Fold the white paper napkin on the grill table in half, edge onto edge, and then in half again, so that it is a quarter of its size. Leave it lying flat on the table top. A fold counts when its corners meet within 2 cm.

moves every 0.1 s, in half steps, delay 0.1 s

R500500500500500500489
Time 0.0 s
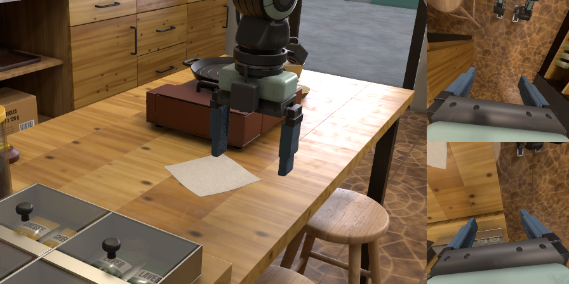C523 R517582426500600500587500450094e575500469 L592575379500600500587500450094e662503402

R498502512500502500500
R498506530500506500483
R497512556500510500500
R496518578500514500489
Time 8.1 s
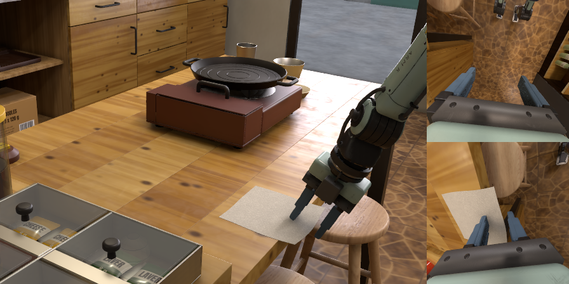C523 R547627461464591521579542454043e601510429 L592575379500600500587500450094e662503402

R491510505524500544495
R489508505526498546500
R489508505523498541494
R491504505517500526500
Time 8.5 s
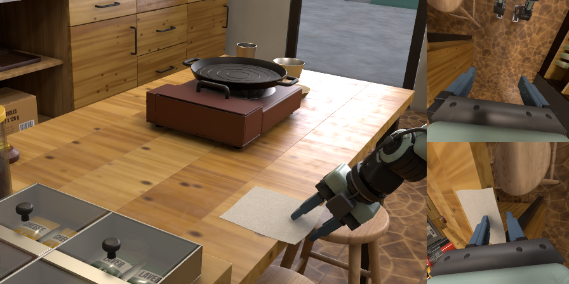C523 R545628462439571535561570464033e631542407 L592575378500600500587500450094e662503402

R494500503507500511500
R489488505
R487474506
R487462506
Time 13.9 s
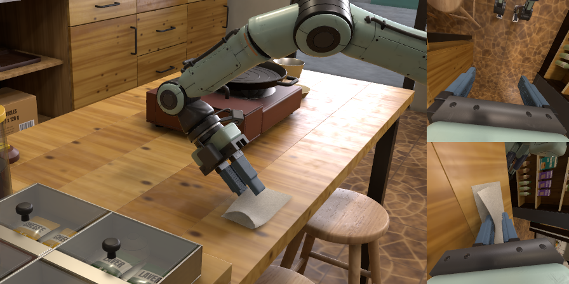C523 R525620473564567463558426466024e545538472 L592575379500600500587500450094e662503402

R485490508503500504500
R469494518505500507500
R458496525505500509500
R461492523508502513500
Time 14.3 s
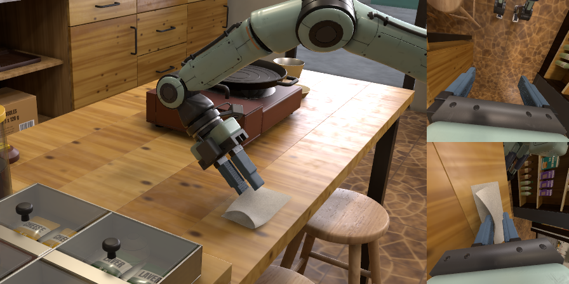C523 R523618474563569464560428465024e545538473 L592575379500600500587500450094e662503402

R474482513515508524500
R490468503523518537500e548402472
R501462494532532547500
R505464491538544549500
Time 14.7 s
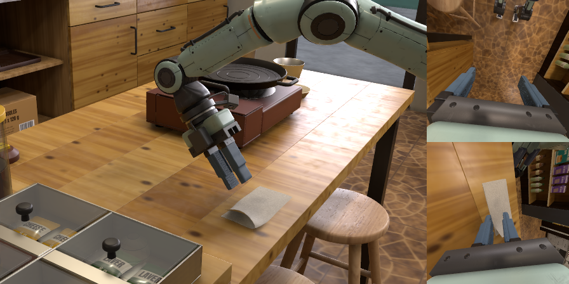C523 R518616477552579468566439457024e548532472 L592575379500600500587500450094e662503402

R506478483541562542500
R505494474538580533500
R503508462537604523500
R500514454536622515500e562458456
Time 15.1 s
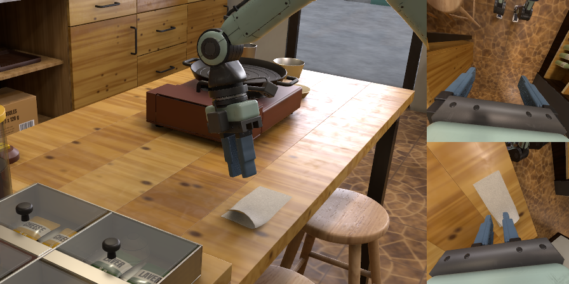C523 R519611473516596478553473420024e567507468 L592575379500600500587500450094e662503402

R499516447535632507500e550484424
R497514447532632502500e540510396
R498512453526616499500e530528393
R499508464519594496500e521536404
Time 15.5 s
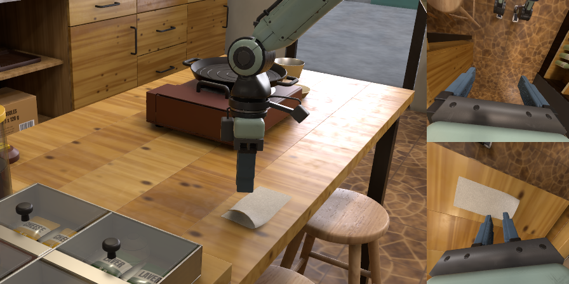C523 R519614466500600491491491401024e573505458 L592575379500600500587500450094e662503402

R499506478510558497500e510528437
R500502488504528499500e504516470
R499502496e501504492
R500500498500502500500e500502500
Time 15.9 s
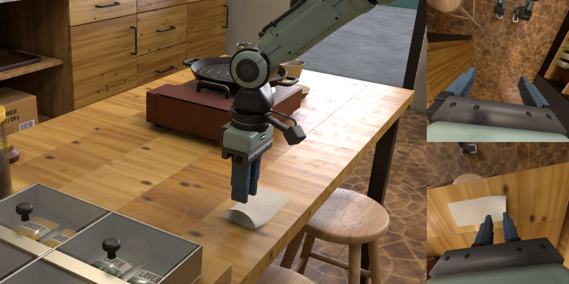C523 R518615461500600500450500413024e576510445 L592575378500600500587500450094e662503402

R500500500e500500502
hold
hold
R502510498
R505520495500502500500
